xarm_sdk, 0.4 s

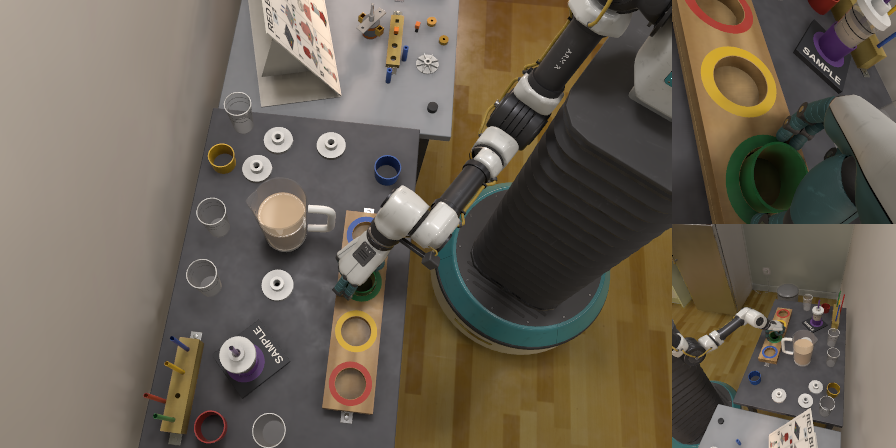R 533 -289 47, -1 -1 -100, 98 -21 -1, 67, tips 15 6 124, 24 88 125, 7 88 126, -10 41 64, -22 40 58. Base. Camera 838 -123 1275, -28 -22 -93, -61 80 0
arm.set_servo_cartesian([533.2, -289.4, 47.3, -179.5, 0.5, 77.8])
arm.set_gripper_position(594)
arm.move_thumb(15.2, 5.6, 124.4)
arm.move_index(23.8, 87.6, 125.3)
arm.move_middle(6.5, 87.8, 125.6)
arm.move_ring(-9.8, 41.0, 63.8)
arm.move_little(-21.6, 39.5, 58.3)
base.move(0.0, 0.0, 0.0)

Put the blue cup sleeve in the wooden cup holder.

arm.set_servo_cartesian([533.4, -289.6, 55.6, -179.5, 0.5, 77.8])
arm.set_gripper_position(672)
arm.move_thumb(15.2, 1.6, 124.3)
arm.move_index(23.8, 92.6, 125.3)
arm.move_middle(6.5, 92.8, 125.6)
arm.move_ring(-9.8, 40.1, 65.4)
arm.move_little(-21.3, 39.5, 58.5)
